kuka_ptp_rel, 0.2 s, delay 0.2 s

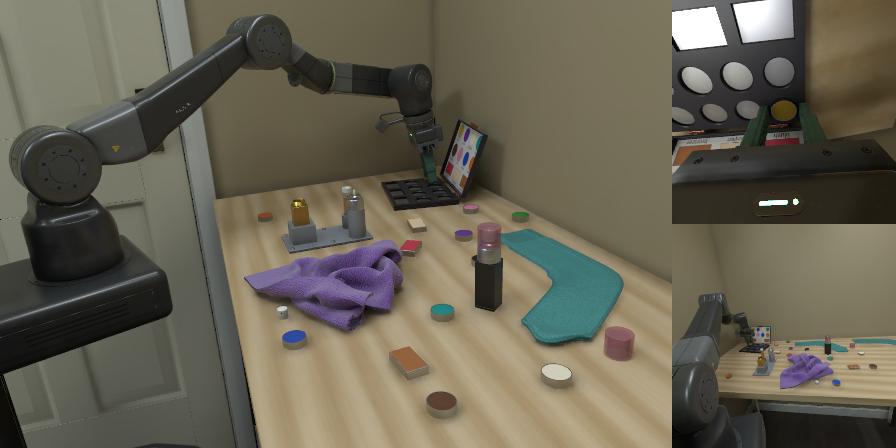R joints -3 76 26 -6 70 36, 846 -43 25, 14 -9 -99, 52 85 0, 38. Torso joints 429. Base. Camera -64 -1005 391, 52 79 -34, 82 -57 -8

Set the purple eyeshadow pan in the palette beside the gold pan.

PTP_REL {A1 0.03, A2 -0.46, A3 -0.06, A4 0.02, A5 0.50, A6 -0.09}
